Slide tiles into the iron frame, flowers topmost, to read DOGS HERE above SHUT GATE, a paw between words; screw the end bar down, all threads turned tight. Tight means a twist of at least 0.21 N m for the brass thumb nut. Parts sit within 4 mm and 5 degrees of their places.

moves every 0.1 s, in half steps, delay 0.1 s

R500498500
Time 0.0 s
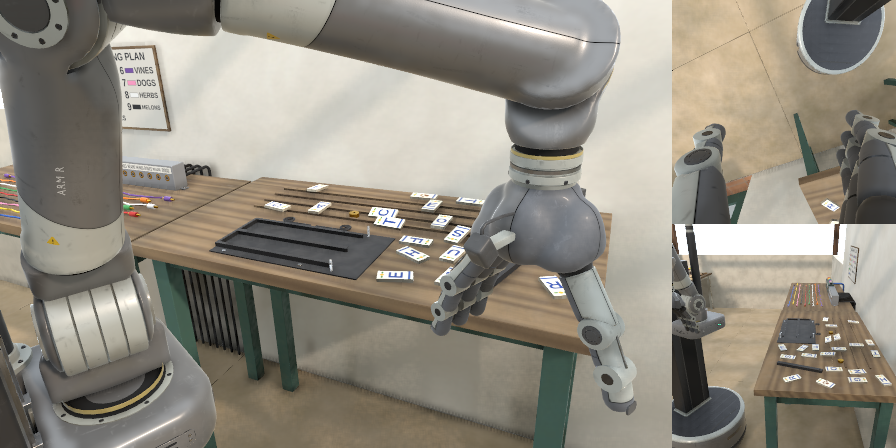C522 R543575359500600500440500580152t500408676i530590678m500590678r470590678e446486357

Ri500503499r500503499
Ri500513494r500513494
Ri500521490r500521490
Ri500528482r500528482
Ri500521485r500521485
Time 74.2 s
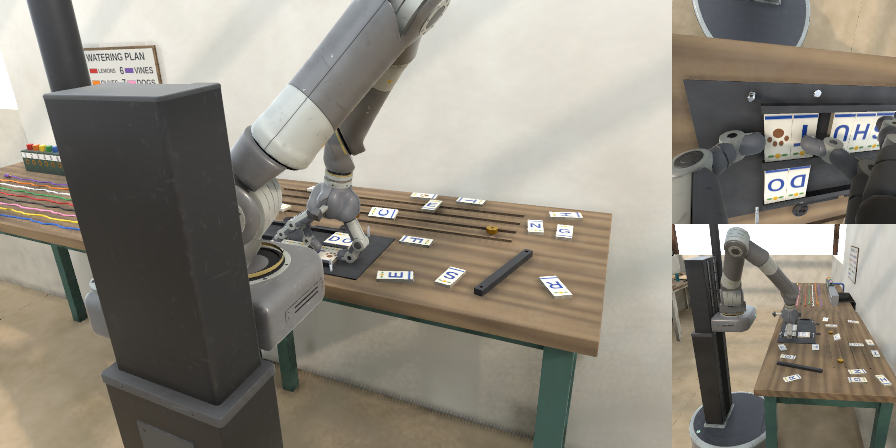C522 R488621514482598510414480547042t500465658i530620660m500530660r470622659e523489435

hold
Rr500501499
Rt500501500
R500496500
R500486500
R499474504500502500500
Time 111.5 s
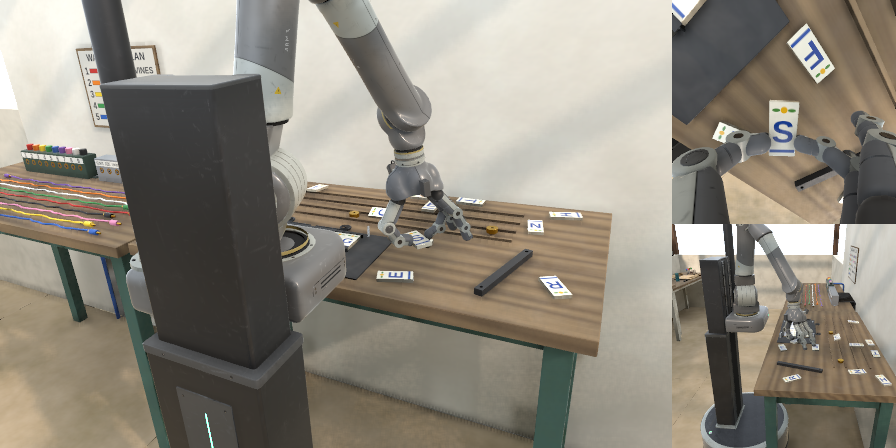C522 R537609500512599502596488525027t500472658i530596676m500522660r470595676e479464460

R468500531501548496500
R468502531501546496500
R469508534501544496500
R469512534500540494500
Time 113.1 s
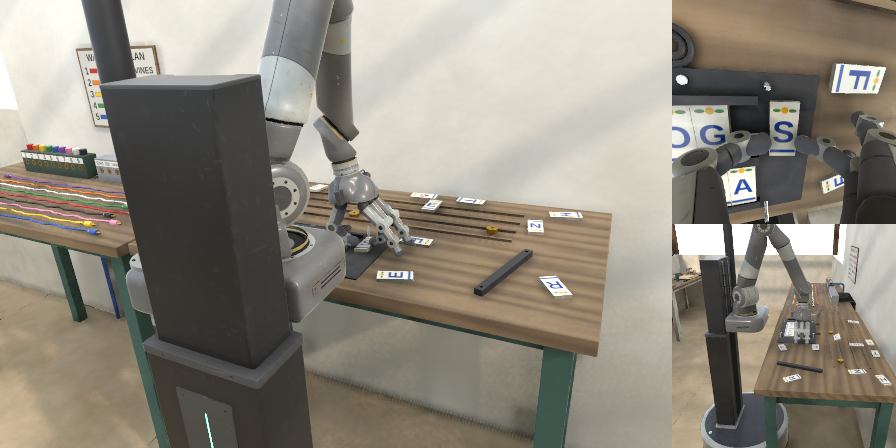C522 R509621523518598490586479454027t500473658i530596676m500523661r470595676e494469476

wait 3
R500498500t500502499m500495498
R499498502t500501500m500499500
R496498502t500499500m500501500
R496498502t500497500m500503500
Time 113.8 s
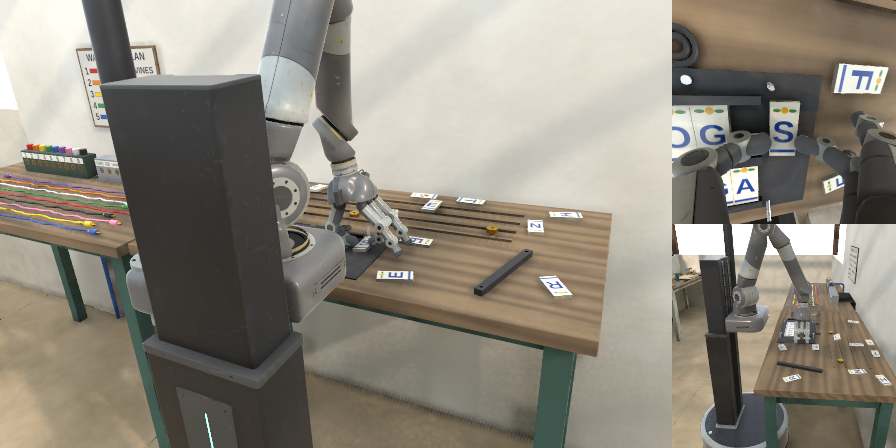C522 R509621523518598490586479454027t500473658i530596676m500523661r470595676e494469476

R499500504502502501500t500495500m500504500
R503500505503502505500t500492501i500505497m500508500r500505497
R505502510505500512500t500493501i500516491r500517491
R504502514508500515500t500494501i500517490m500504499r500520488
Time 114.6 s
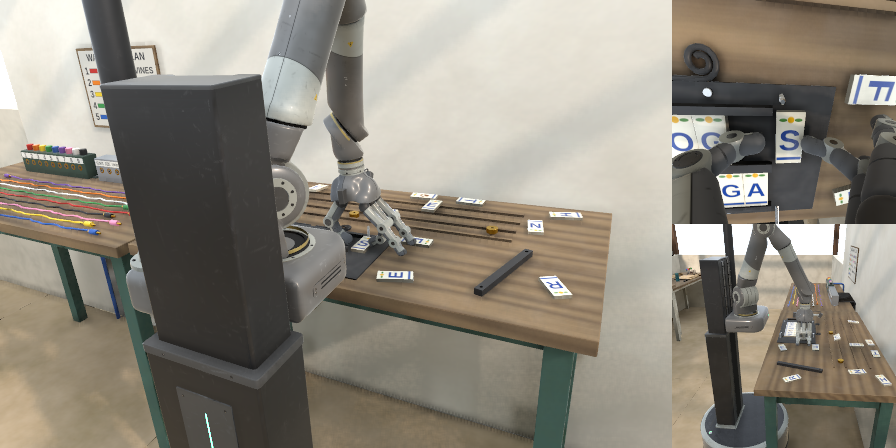C522 R506622528507600496588492452043t500465658i530617663m500531660r470616664e499471475

R462500520t500499500r500503497e503506518
R477500512t500500501r500505496
R488498505m500499500r500505496
Rt500501500r500505496
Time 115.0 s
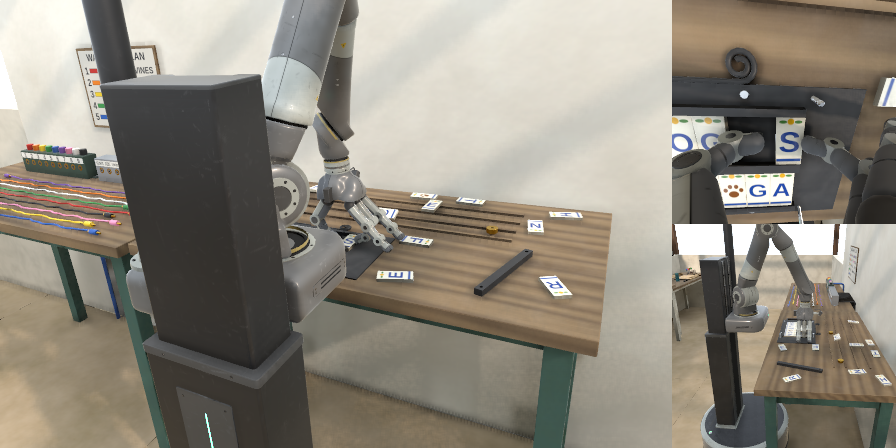C522 R498622532506600496588493452044t500464658i530625657m500531660r470620661e498471478

Rt500501500
Rt500501500
hold
Rt500501500
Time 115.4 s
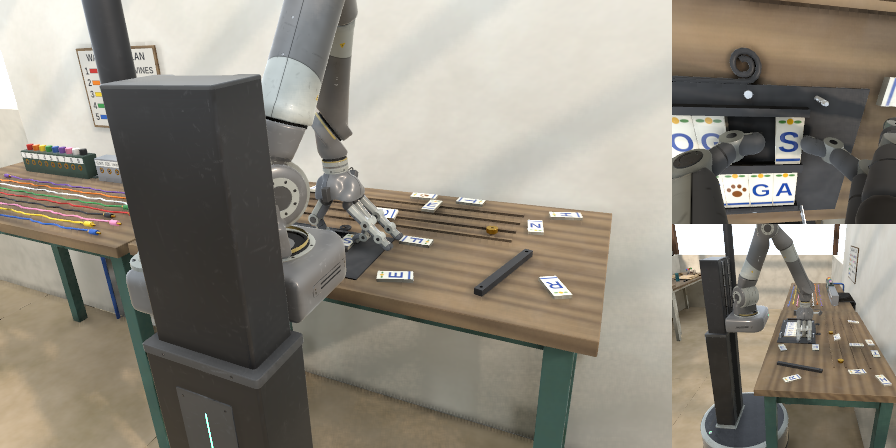C522 R498622532506600497588493452042t500465658i530625657m500531660r470625657e498471478

R500496500t500501500
R500480500t500502500
R503462503500498500500t500502500
R514448514500486503500
R529446530502472507500
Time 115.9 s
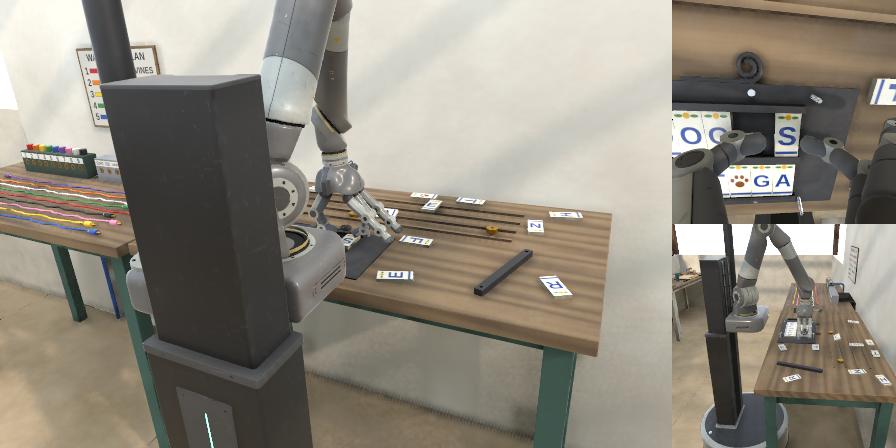C522 R498617533506600497589493454040t500466658i530625657m500530660r470625657e495470475

R555462555502452510500e556516487
R574478576504434514500e611544505
R583488584501428517500
R580488582500428516500
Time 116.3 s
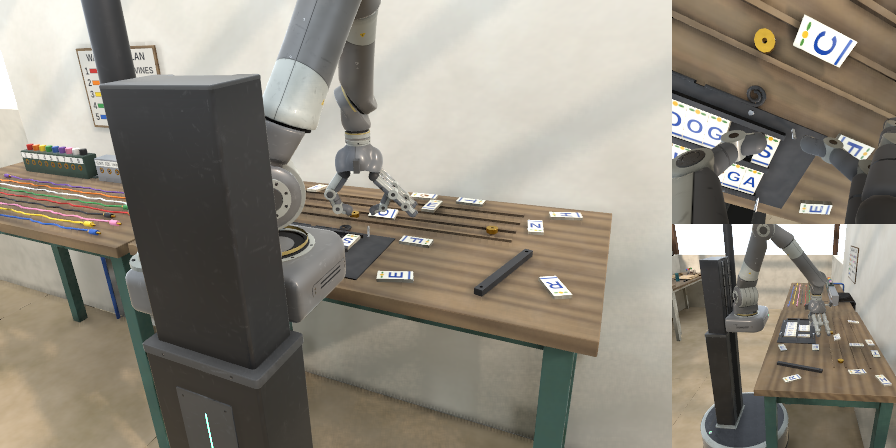C522 R511609546498600500600502494040t500467658i530625657m500530660r470625657e506473472

R573492581498430514500
R572500579495432512500
R573506578495434512500e568584566
R571506577494436510500e551586573
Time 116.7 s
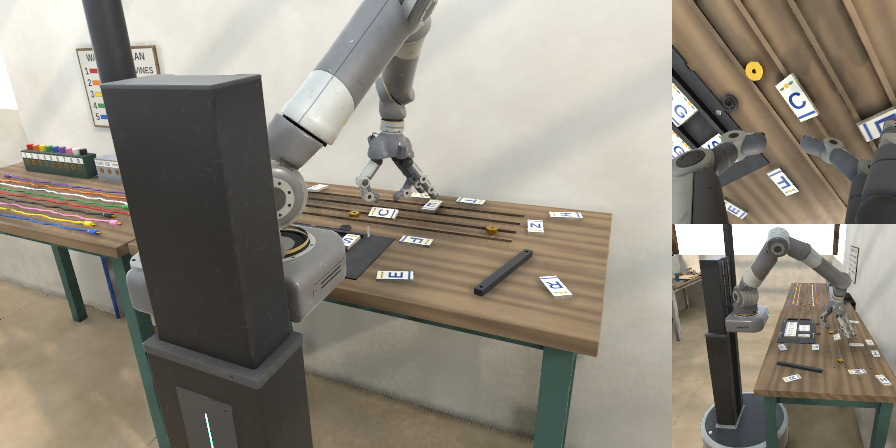C522 R528609564488599493588514545040t500467658i530625657m500530660r470625657e528489480

R568508574494436508500e531582584
R566510574492438506500e512578591
R561512570490442505500e495576595
R544518550495458503500
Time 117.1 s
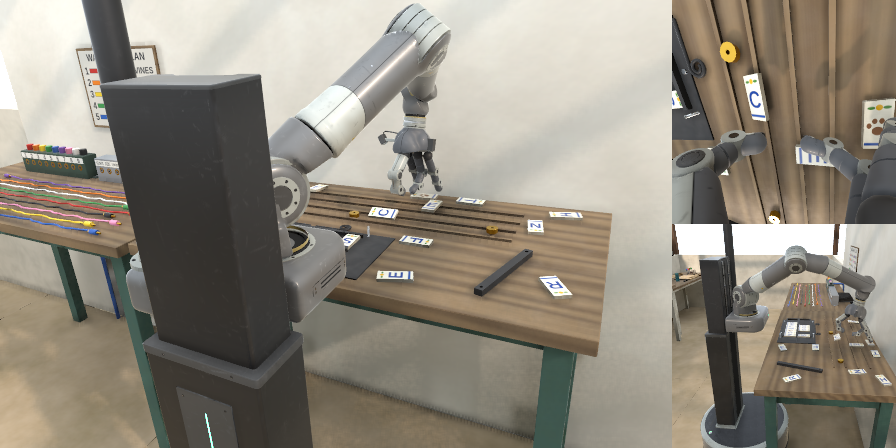C522 R543611580486597481556524579040t500467658i530625657m500530660r470625657e536508499

R522524527497476500500
R506520500500490497500
R493510486
R488502477
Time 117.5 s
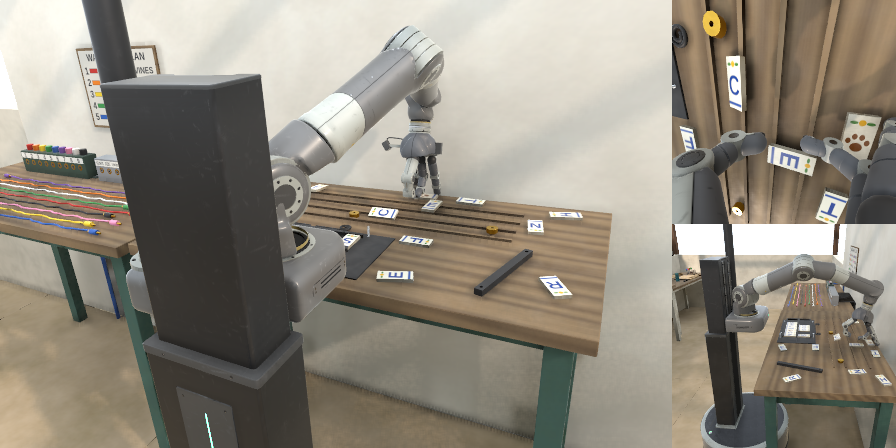C522 R547616584489596476542526587040t500467658i530625657m500530660r470625657e535518509

R488498471i500502498
R490496478
R495494488i500499500
R498490499i500499501
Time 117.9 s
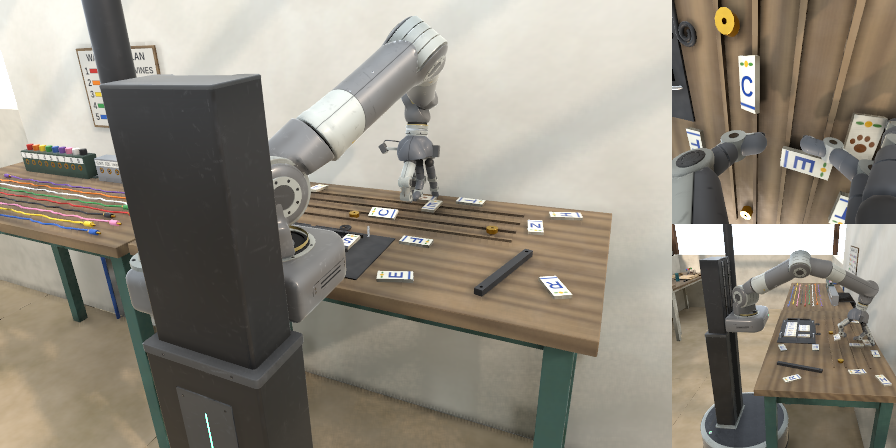C522 R545616579489597477542525587040t500467658i530626656m500530660r470625657e536514504

R502486504
R502490504
R500496503
hold
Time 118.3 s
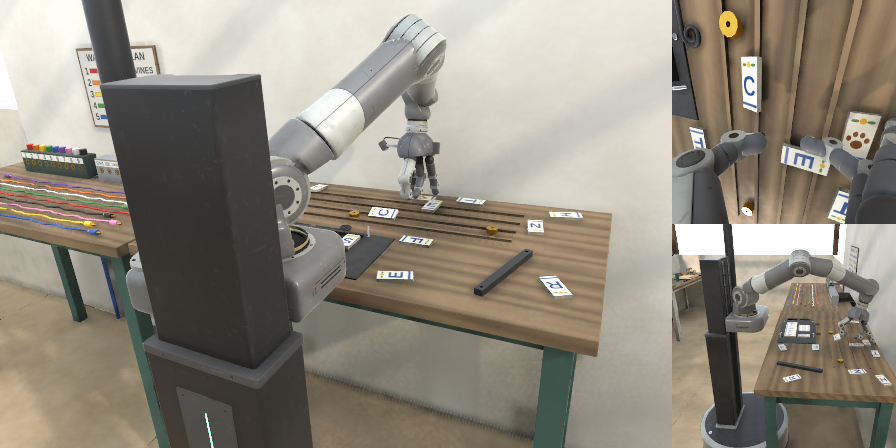C522 R545614579489597477543526587040t500467658i530625656m500530660r470625657e535513504

hold
R502490501500506500500
R503484503501518498500
R506484508504546498500e511500483
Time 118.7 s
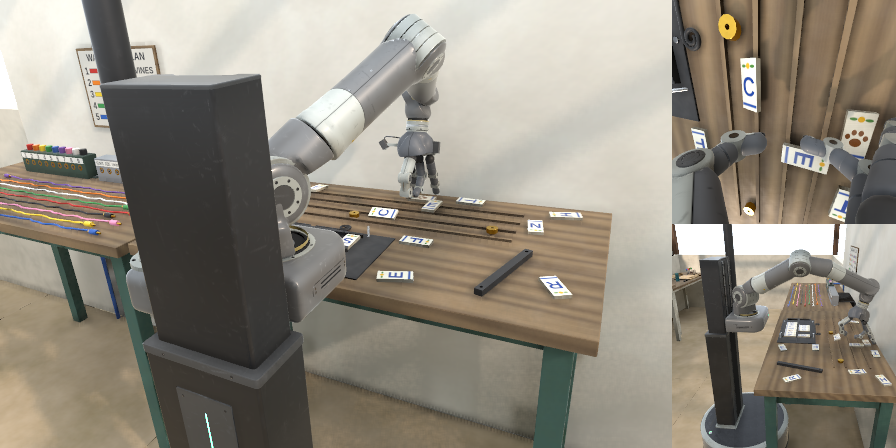C522 R545613580488597477546525585040t500467658i530625657m500530660r470625657e535513505

R508486515507572495500e511494478
R511490518506590492500e485468487
R509494521506600492500e455446504
R507494522506602490500e436440516
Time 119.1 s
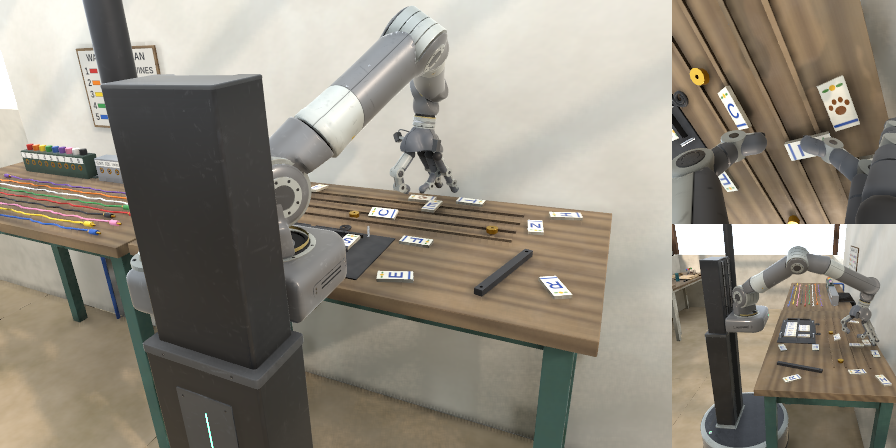C522 R547611583483598490586520546040t500467658i530625657m500530660r470625657e535509502

R512494520503602487500e428444523
R512494520502598488500e441460523
R510496522501594490500
R510498519498592490500
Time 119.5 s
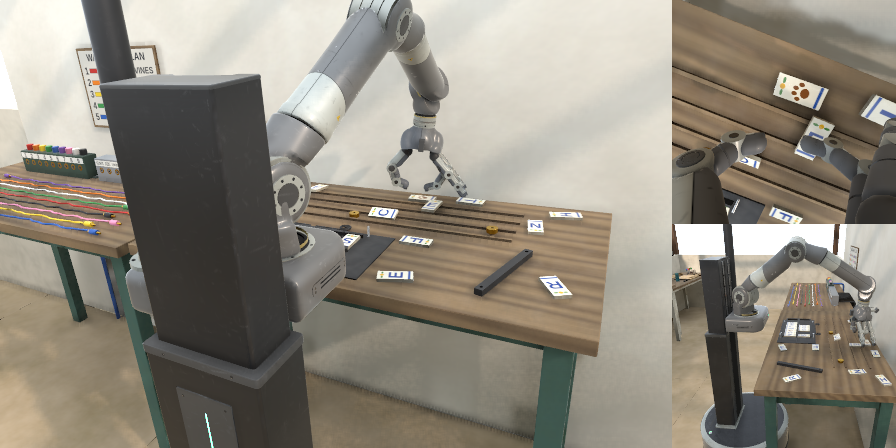C522 R549611589489599503595511472040t500467658i530625657m500530660r470625657e521498506

R507500519495590490500
R507500522494592492500
R509500523492596494500
R510502525490600494500e474524543
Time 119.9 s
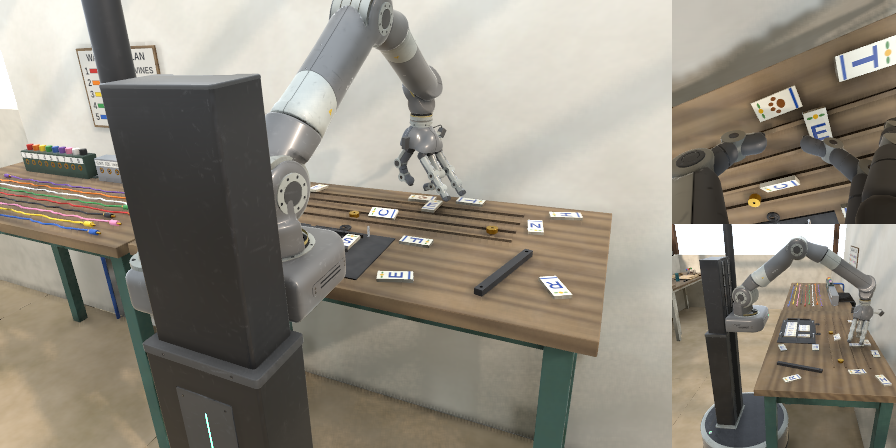C522 R552611593497600503554504416040t500467658i530625657m500530660r470625657e512497512

R510502525488602495500
R510506525490600497500
R509514521492586501500
R507520516494564500500
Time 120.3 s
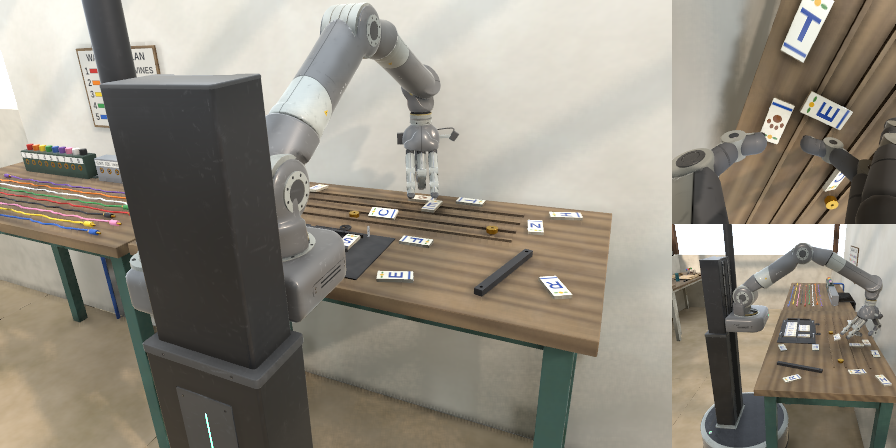C522 R554613598499600495480495402040t500467658i530625657m500530660r470625657e507503523

R506522508497536500500
R502518504500514500500
R500510500500504500500
hold
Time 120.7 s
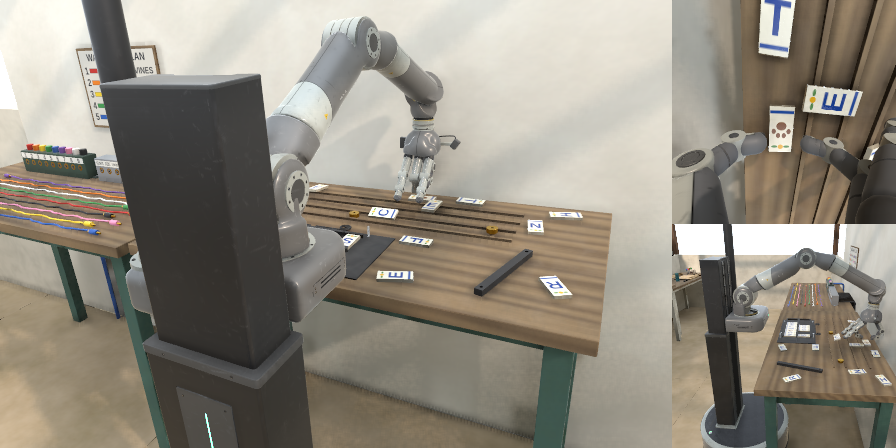C522 R555617600497600494456493410040t500467658i530625657m500530660r470625657e507510528

R500498500
hold
hold
R502502501
R502508501
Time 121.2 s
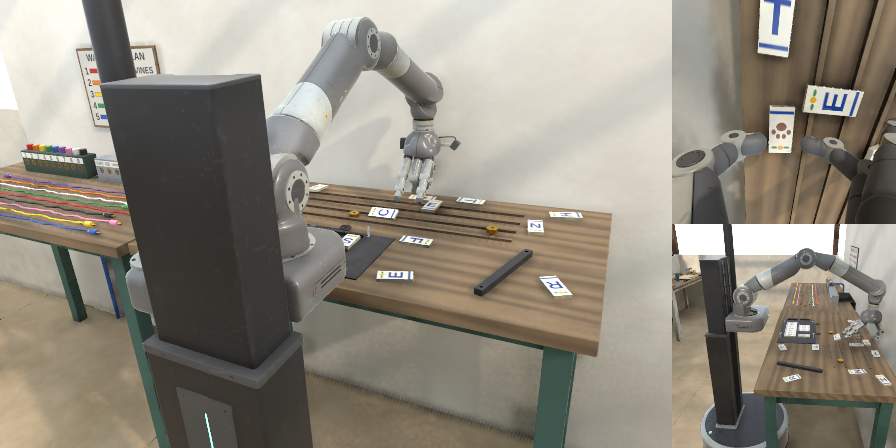C522 R555617600497600494456493410040t500467658i530625657m500530660r470625657e507510528

R502516501
R502520501
R502518501
R500514500
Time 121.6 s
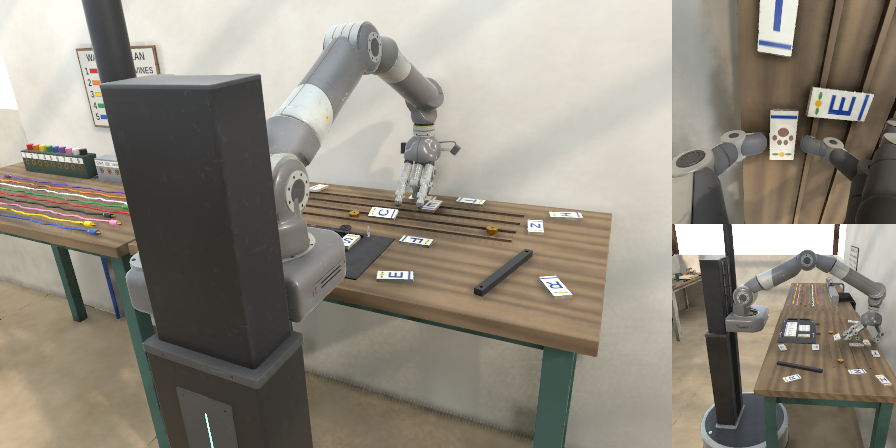C522 R555622600497600494456493410040t500467658i530625657m500530660r470625657e508512529

R500506500
hold
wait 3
Rt500505500m500495500
hold
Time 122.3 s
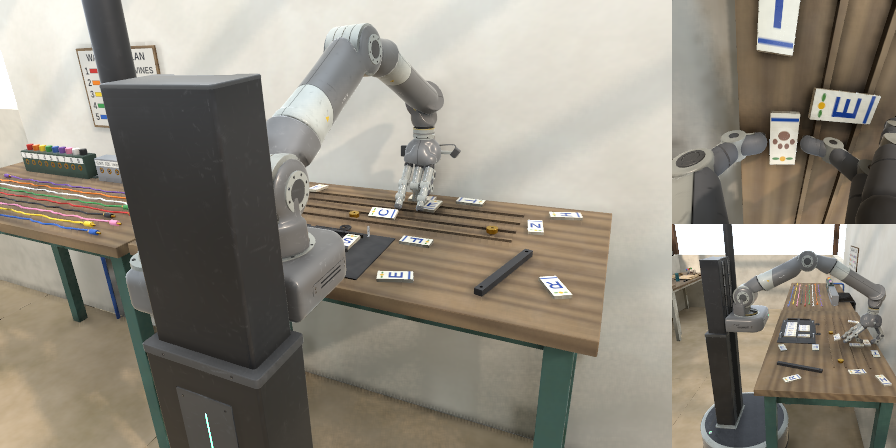C522 R555623600497600494456493410040t500467658i530625657m500530660r470625657e508513529

Rt500505500
Rt500504500m500495500
Rm500495500
Rt500503500
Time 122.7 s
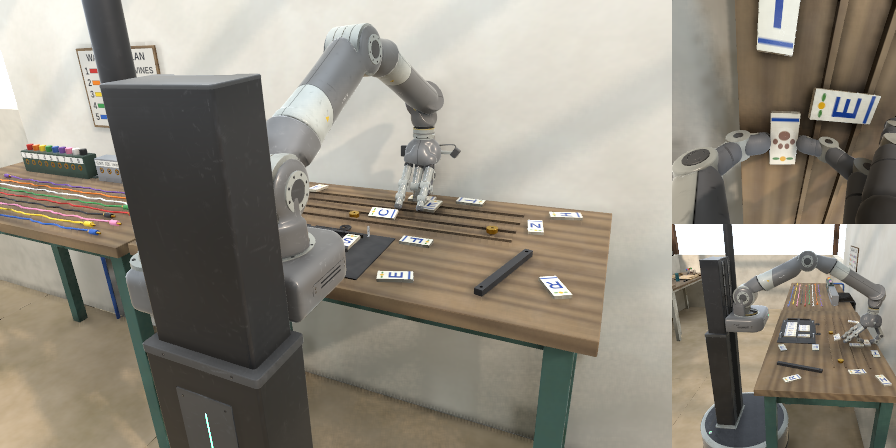C522 R555623600497600494456493410029t500472658i530625657m500525660r470625657e508513529

Rt500499499m500499499r500499501
Rt500501498i500497503m500496498r500495504
R500494500i500493506r500493506
R500486500t500503499i500492507m500495499r500493506
R498470499500498500500i500492506m500495498r500492506
R497452497500494500500t500504499i500492506m500494498r500492506
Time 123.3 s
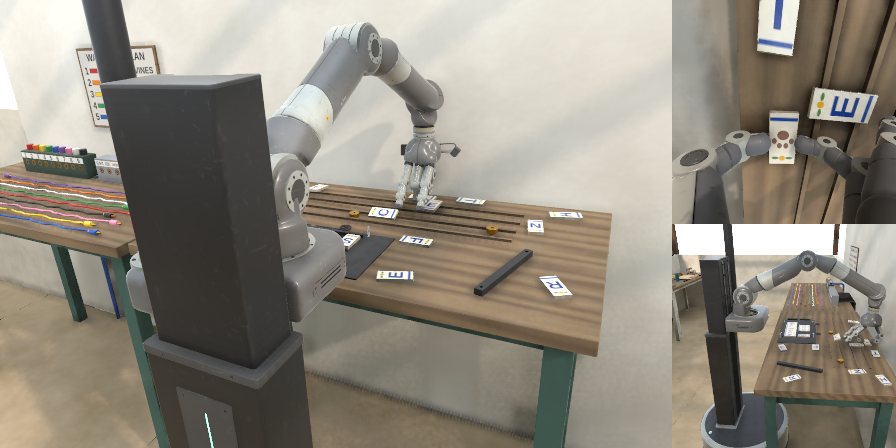C522 R555622600497600494456493410027t500472657i530620661m500523660r470619662e508513529

R490446487500476500500i500492506r500492506e495466478
R482456472497450500500i500492505r500492505e495456469
R475470458497426500500i500492505r500492505
R469482450497408500500r500492505
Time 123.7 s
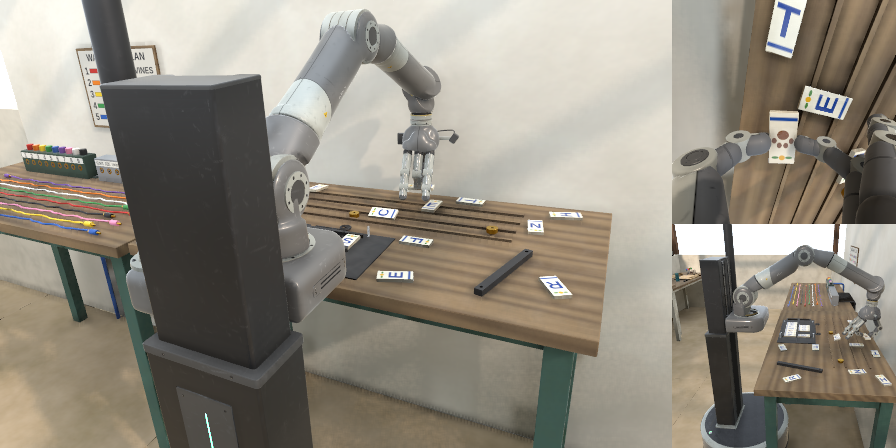C522 R553612597499600493476493403027t500472658i530611668m500523660r470610668e506505524

R464490443494400500500i500493504r500492505
R463492442494398500500
R463492442496398499500e491448443
R464492440497398497500i500496502
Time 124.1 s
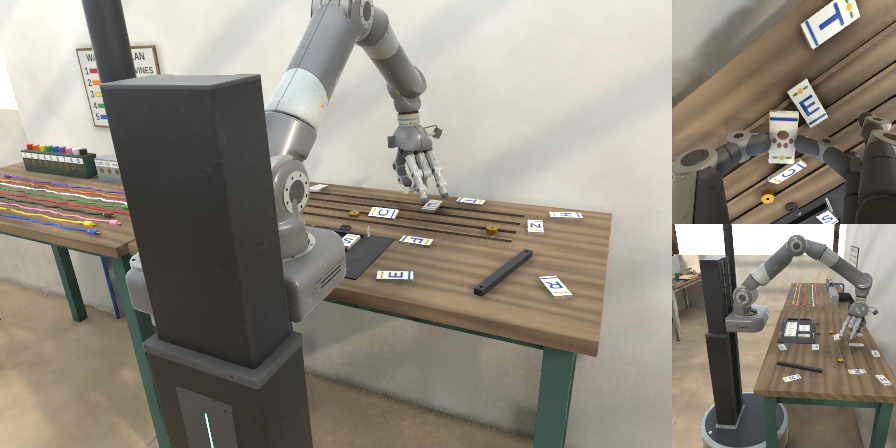C522 R546610585505600492548490413027t500472658i530602673m500523660r470601674e503492514

R464490440497398497500
R463492442496398499500
R464492440498398499500i500497501
R464492440498398499500
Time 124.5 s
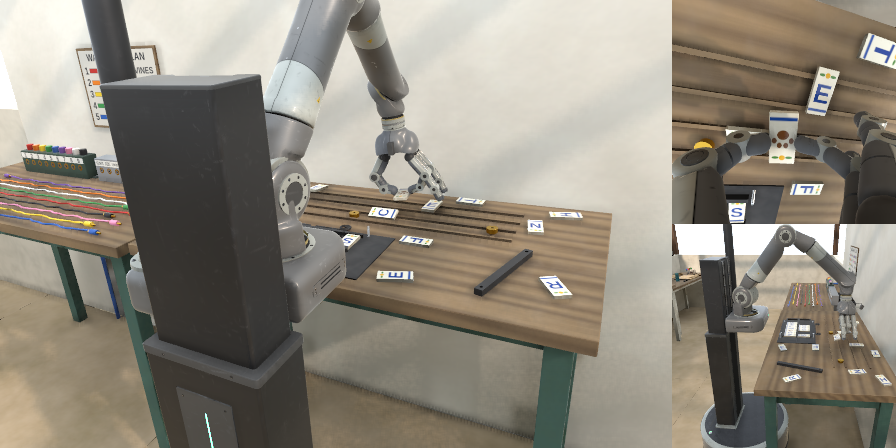C522 R538608572513599497596487475027t500472658i530599675m500523660r470600675e500481500

R466494442498400499500
R467500446500404497500i500498501e496472436
R470502446501410498500
R473502448500416500500
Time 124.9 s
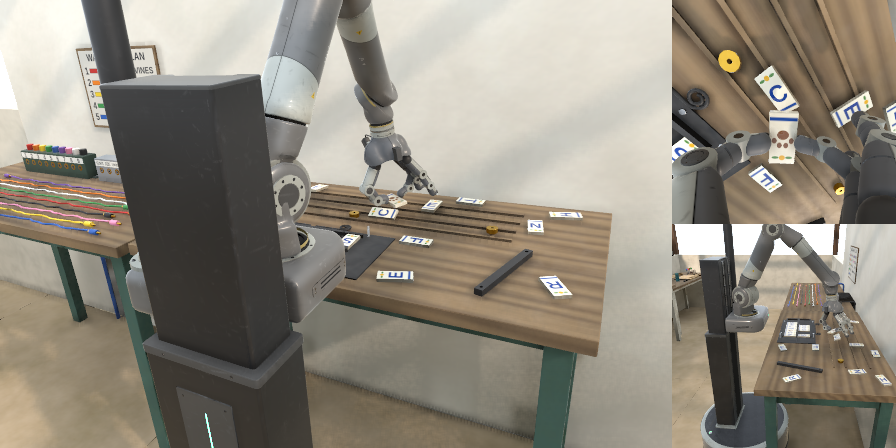C522 R530608560514599508586484549027t500472658i530596676m500523660r470599675e497473485

R474502454500420500500
R475502458500424500500
R478502458502426501500
R478502458502426501500
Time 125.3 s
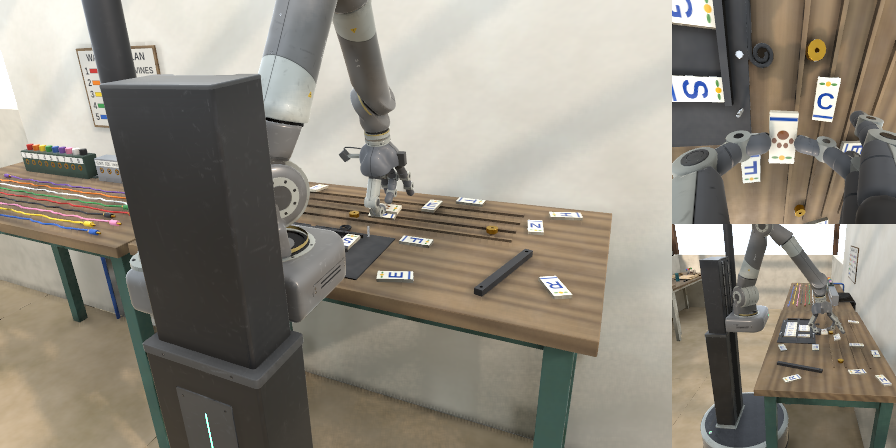C522 R523609549508599515539483590027t500472658i530595676m500523660r470599675e495469474

R477502459502426501500
R477502459500426503500e522502458
R477502459500426503500e529506457
R475502455502422501500e535510456
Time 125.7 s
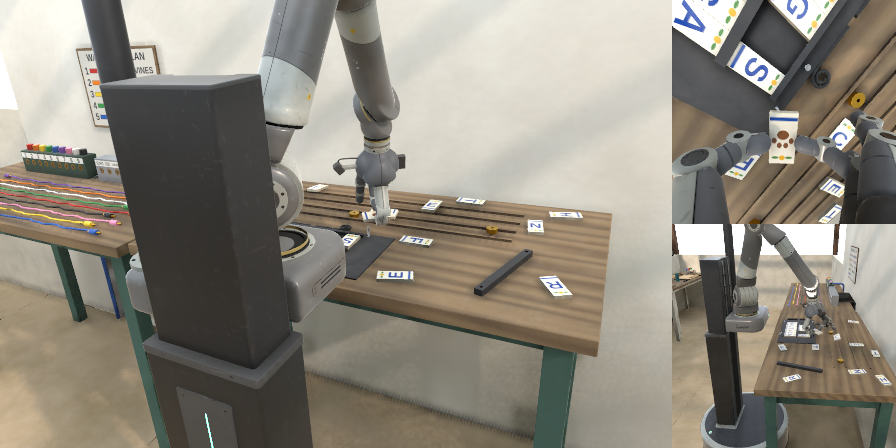C522 R518610540498598518484482597027t500472658i530595676m500523660r470599675e497469465

R474502454502416501500e540512453
R475510455500418503500e549520461
R477520459500424503500e556526471
R482532469500444503500e555526491
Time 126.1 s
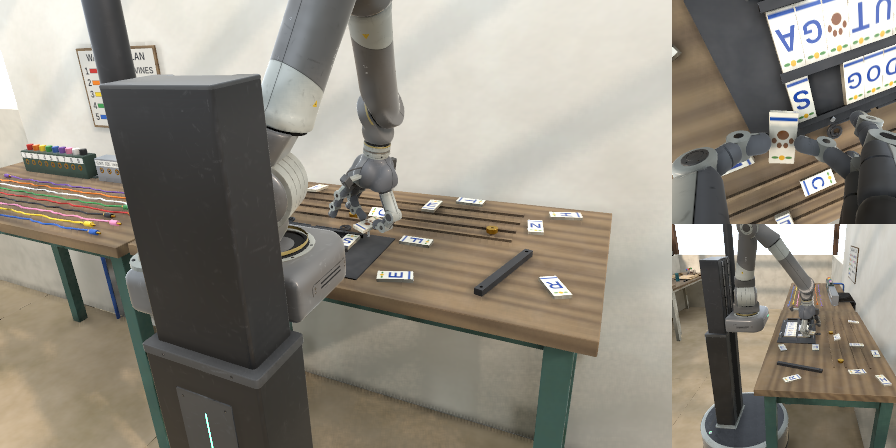C522 R512611530487598514430481569027t500472658i530595676m500523660r470599675e505471455

R490542484500470503500
R497536495499488502500
R500520500
R500506500
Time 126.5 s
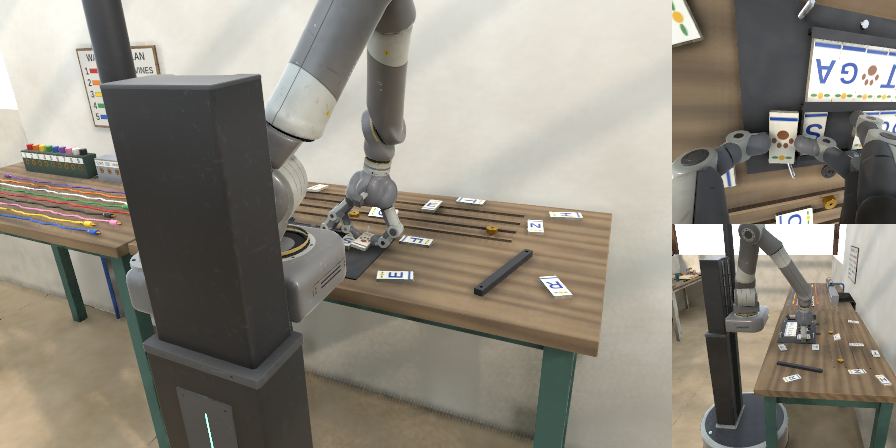C522 R509620526481598510414479546027t500472658i530595676m500523660r470599675e516476455

R500500500
hold
hold
hold
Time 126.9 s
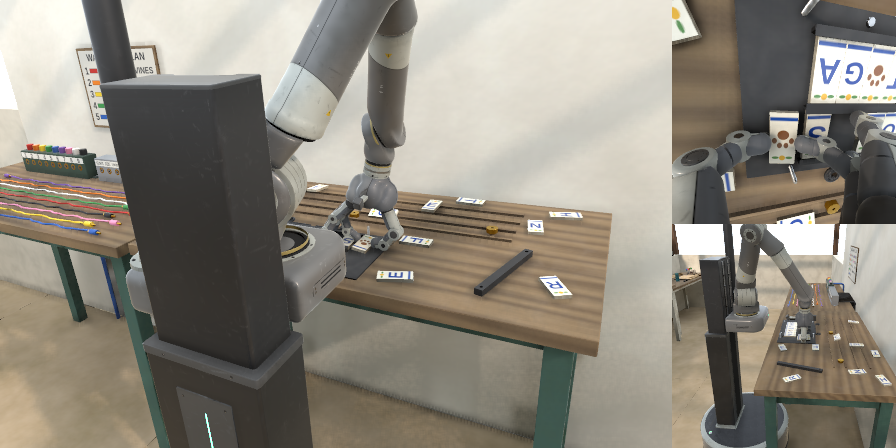C522 R509621526482598509414479546027t500472658i530595676m500523660r470599675e516477456

Rt500503499m500496498
R497498500t500501500m500499500
R495498503t500499500m500501500
R492498503t500497500m500503500
R485498508t500496500m500504500
R476498513t500494500i500504498m500507500r500503498
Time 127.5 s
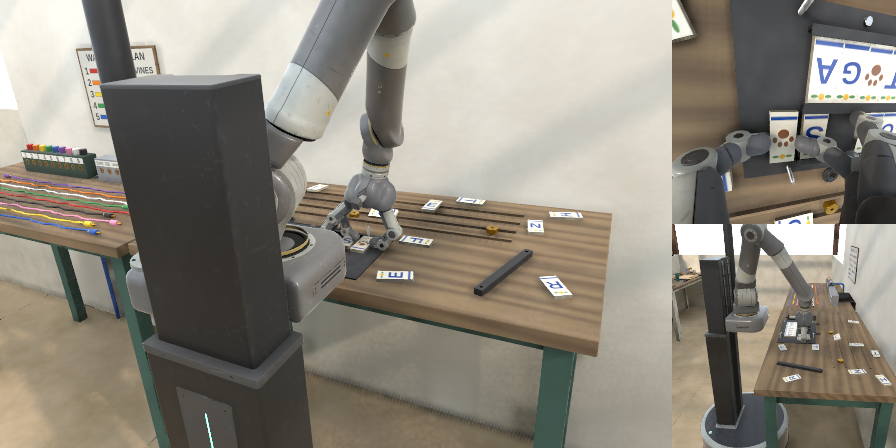C522 R508621526482598509414479546028t500472658i530595676m500523660r470599675e516477457

R464498517i500516491r500514491
R458498522i500517491r500515491
R463498519i500516490r500516489
R476498513i500515489r500513490
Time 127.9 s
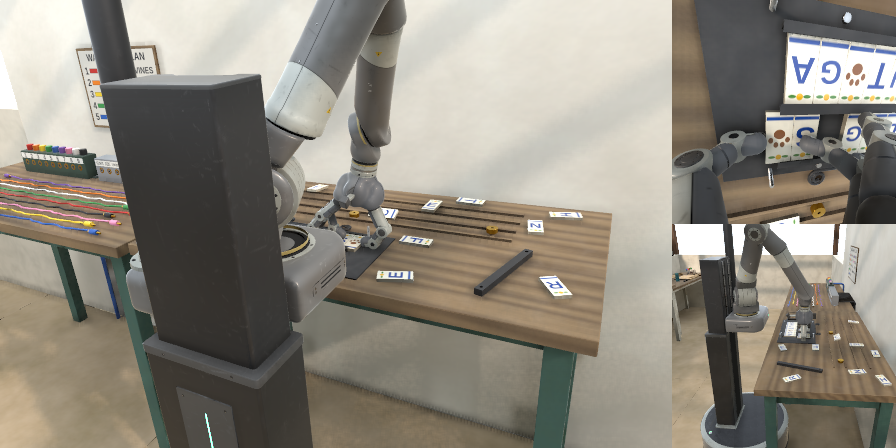C522 R501621530482598509414480546040t500467658i530607670m500530660r470610669e514476461

R489498507i500512491r500506495
Ri500510492r500510492
hold
Rr500505496
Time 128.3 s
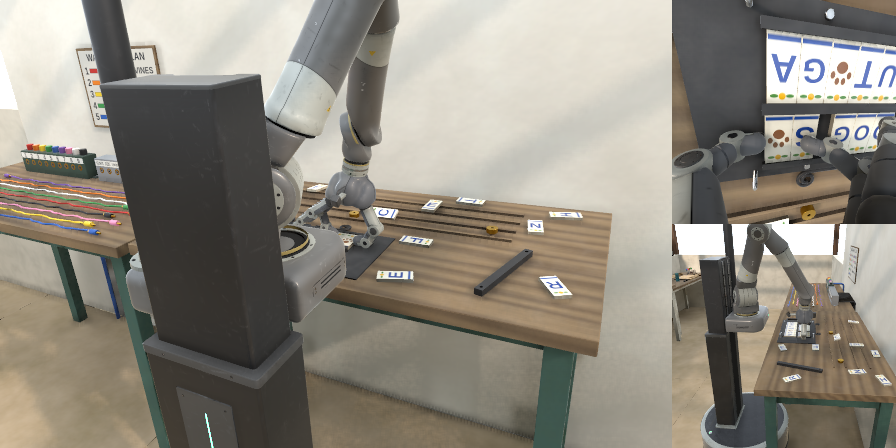C522 R498621532482598509414480546041t500466658i530622659m500530660r470619662e513476464

Rr500502498
Ri500501499
R500496500t500500501
R500486500
R503474500500504500500t500501500
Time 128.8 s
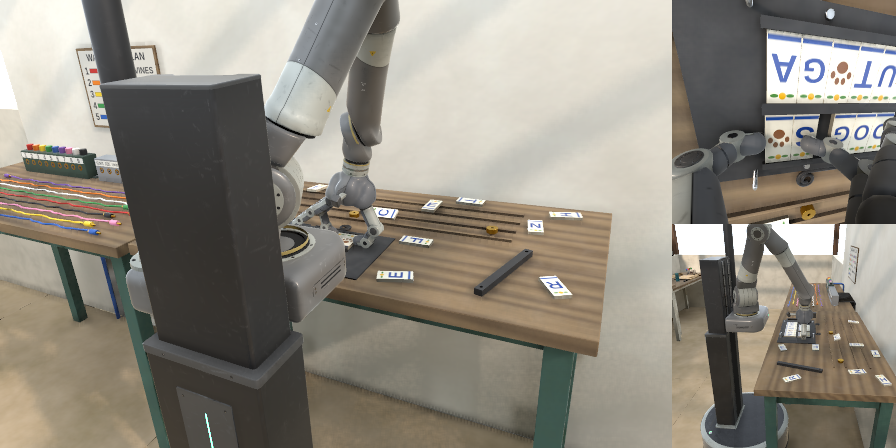C522 R498621532482598509414479546041t500466658i530624657m500530660r470624657e514476463

R520462501500520500500
R542456507498538499500
R570468510496564502500
R593482514495588503500t500501500
